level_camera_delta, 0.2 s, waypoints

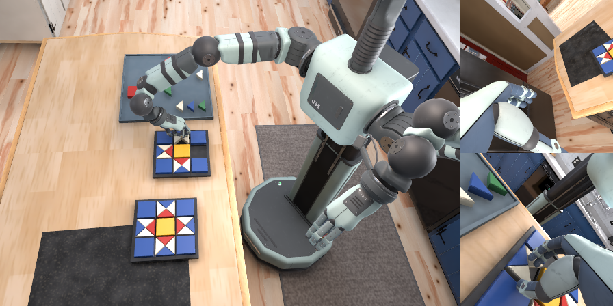R -113 978 741, 3 100 0, 100 -3 9, 31, tips 13 18 104, 20 61 106, 6 61 105, -8 34 54. L 244 606 257, 0 100 -1, 82 0 57, 81, tips 13 10 103, 18 -89 104, 3 -89 105, -11 -90 102. Base. Camera 1021, 7 82 56, 100 -8 0

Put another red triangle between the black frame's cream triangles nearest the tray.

R500494502500502500501t500500500i500501500m500500500r500500501 L500500500500500500500 B501500500
